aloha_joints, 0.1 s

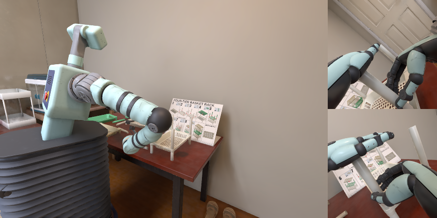R joints 53 71 -101 128 -34 -88 -132, 435 -191 729, 59 77 -25, 80 -60 5, 12, tips 13 25 105, 20 50 105, 5 49 105. L joints 70 15 -72 99 21 -51 66, 445 -210 753, 24 -41 -88, -45 76 -47, 24, tips 47 -87 62, 22 -118 84, 3 -129 86. Torso joints 131. Base. Camera -82 -909 1109, 63 74 -24, 77 -64 2
[1.219, 0.270, -1.259, 1.732, 0.362, -0.891, 1.158, 0.29, 0.047, -0.087, 0.062, 0.022, -0.118, 0.084, 0.003, -0.129, 0.086, 0.927, 1.247, -1.766, 2.230, -0.594, -1.542, -2.309, 0.15, 0.013, 0.025, 0.105, 0.020, 0.050, 0.105, 0.005, 0.049, 0.105, 0.131, 0.000, 0.000, 0.000]

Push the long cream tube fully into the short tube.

[1.204, 0.266, -1.262, 1.717, 0.335, -0.869, 1.154, 0.29, 0.048, -0.087, 0.063, 0.022, -0.120, 0.081, 0.003, -0.129, 0.086, 0.929, 1.247, -1.766, 2.224, -0.592, -1.531, -2.305, 0.00, 0.013, 0.040, 0.100, 0.019, 0.044, 0.103, 0.005, 0.040, 0.101, 0.131, 0.000, 0.000, 0.000]
